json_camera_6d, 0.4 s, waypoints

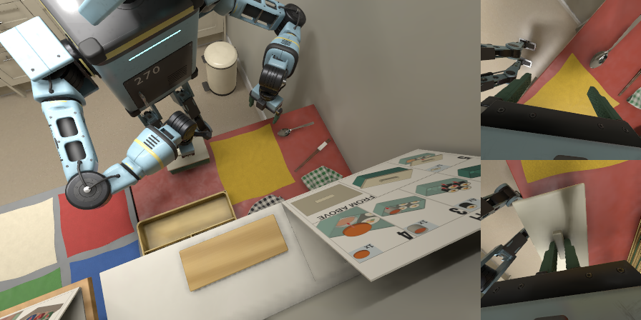R -220 -34 934, -17 36 92, 35 89 -29, 15. L 92 -194 951, -5 34 94, 77 61 -18, 110. Base. Camera 964, 4 -33 -94
{"right": {"position": [-0.220, -0.034, 0.934], "rotation": [0.921, -0.273, 0.278, 0.351, 0.891, -0.287], "gripper": 0.015}, "left": {"position": [0.092, -0.194, 0.951], "rotation": [0.638, -0.713, 0.292, 0.769, 0.612, -0.184], "gripper": 0.110}, "base": [0.000, 0.000, 0.000]}

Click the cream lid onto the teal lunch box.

{"right": {"position": [-0.219, -0.032, 0.940], "rotation": [0.921, -0.274, 0.278, 0.351, 0.891, -0.287], "gripper": 0.000}, "left": {"position": [0.092, -0.194, 0.951], "rotation": [0.638, -0.713, 0.292, 0.769, 0.612, -0.184], "gripper": 0.110}, "base": [0.000, 0.000, 0.000]}
